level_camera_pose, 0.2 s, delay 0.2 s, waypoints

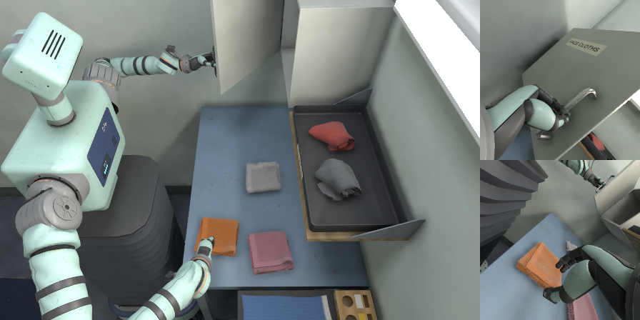R -126 969 413, 4 98 20, 19 -21 96, 40, tips 13 13 104, 17 65 105, 4 66 105. L -92 649 963, 67 -13 -73, -74 0 -67, 0, tips 13 -37 103, 18 -42 105, 3 -36 102. Base. Camera 1072, -2 77 63, 100 2 0
R468742353504598520519479596040t500500500i500500500m500500500 L477662491567487427426500433000t500500500i500500500m500500500 B500500500

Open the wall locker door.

R469742353504598520518479596041 L477662492567486427426500432000t503478488i498518491m501502498
